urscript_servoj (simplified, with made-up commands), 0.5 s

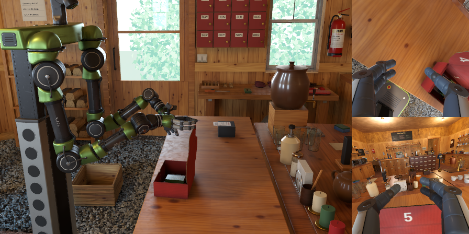R joints -23 0 119 31 -35 65, 635 -14 1149, 100 -1 -3, -1 -100 0, 40, tips 0 -29 145, 12 28 147, -12 28 146. L joints 16 -8 133 39 -84 114, 492 262 995, 41 7 -91, 57 -80 19, 60, tips 0 39 145, 12 -38 147, -12 -38 147. Torso joints 654. Base. Camera 834 -1499 1650, -18 94 -30, 98 18 -1
right: servoj([-0.3943, 0.0049, 2.0813, 0.5333, -0.6055, 1.1381])
right: rq_move(174)
right: set_thumb([0.000, -0.029, 0.145])
right: set_index([0.012, 0.028, 0.147])
right: set_middle([-0.012, 0.028, 0.146])
left: servoj([0.2808, -0.1375, 2.3208, 0.6855, -1.4644, 1.9860])
left: rq_move(134)
left: set_thumb([0.000, 0.039, 0.145])
left: set_index([0.012, -0.038, 0.147])
left: set_middle([-0.012, -0.038, 0.147])
set_torso([0.654])
set_base([0.000, 0.000, 0.0000])

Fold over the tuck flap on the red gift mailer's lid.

right: servoj([-0.4050, -0.0464, 2.0544, 0.5852, -0.5357, 1.0730])
left: servoj([0.2815, -0.1381, 2.3215, 0.6865, -1.4648, 1.9857])
left: rq_move(133)
left: set_thumb([0.000, 0.038, 0.146])
left: set_middle([-0.012, -0.039, 0.147])
set_base([0.000, 0.000, -0.0002])
